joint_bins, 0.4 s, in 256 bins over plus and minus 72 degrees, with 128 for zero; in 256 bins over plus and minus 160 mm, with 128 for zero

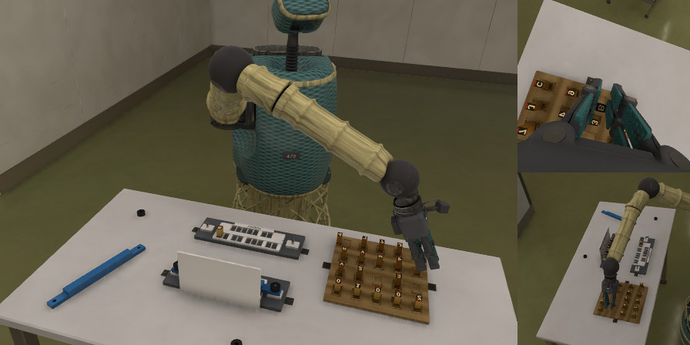R joints 125 1 54 84 140 41 -15, 777 273 989, 13 41 -90, 95 -31 0, 18. Torso joints 543. Base. Camera 1622 -180 1703, -87 4 -49, 3 100 2

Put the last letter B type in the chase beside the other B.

133 138 125 144 125 123 130 0 128 128 128 128
